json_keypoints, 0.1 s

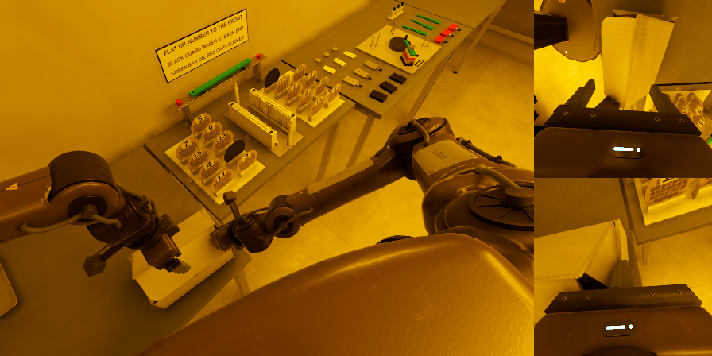R 428 -59 99, 55 25 -80, 17 -97 -18, 0. L 380 60 235, 6 -10 -99, 98 18 4, 100. Base. Camera 115 -34 798, 49 -26 -83, -47 -88 0
{"right": {"points": [362.4, -89.0, 194.7, 426.5, -49.6, 100.7, 430.0, -68.9, 97.1]}, "left": {"points": [372.5, 71.5, 353.9, 438.6, 70.8, 237.2, 320.9, 49.4, 232.1]}, "base": [0.0, 0.0, 0.000]}

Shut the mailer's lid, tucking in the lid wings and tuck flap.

{"right": {"points": [364.4, -89.4, 188.8, 427.5, -51.1, 93.7, 431.0, -70.5, 90.3]}, "left": {"points": [374.2, 70.3, 332.4, 436.4, 69.0, 215.8, 327.6, 49.2, 210.5]}}
